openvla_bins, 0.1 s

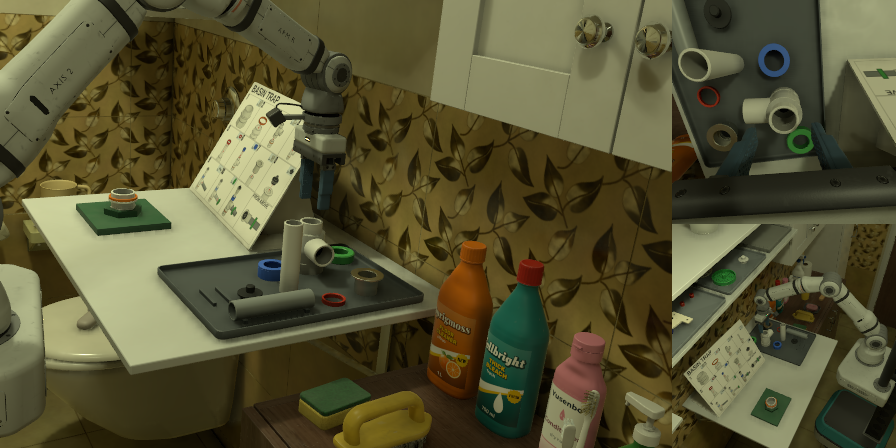R -39 -49 1346, -10 95 31, -48 -31 82, 59. Base. Camera 525, 9 -94 -31

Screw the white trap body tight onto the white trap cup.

128 133 130 128 128 128 138 128 128 128
